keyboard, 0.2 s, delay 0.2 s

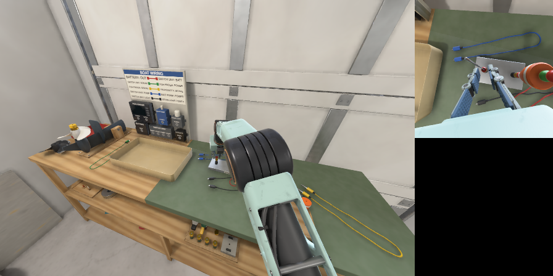R 57 519 642, -2 89 45, 100 -1 7, 25. Camera 615, 0 53 85, 100 0 0

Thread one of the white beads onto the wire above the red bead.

> d23 r3 s37 i1 q2 j1 x4
